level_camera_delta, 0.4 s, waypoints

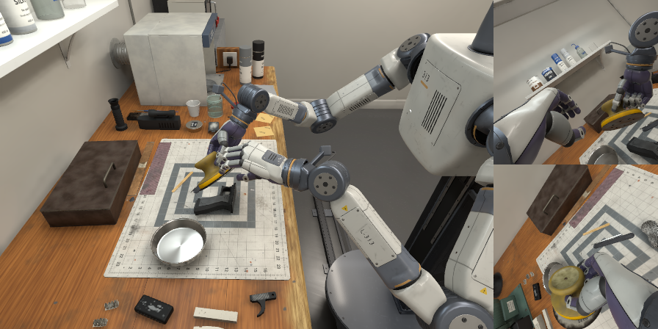R -98 529 657, -23 39 -89, -55 70 45, 23, tips 15 20 124, 15 72 125, 6 45 63, -10 43 56, -22 42 51. L -27 445 532, -65 70 30, 62 72 -31, 26, tips 15 -26 124, 21 -67 126, 4 -67 125, -12 -68 122, -28 -70 110. Base. Camera 709, 0 63 78, 100 0 0

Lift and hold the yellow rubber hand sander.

R500499498499500498485t501515497i502484496m500500500r500500500l500500500 L498541552500527498501t500500500i500500500m500501500r500500500l500500500
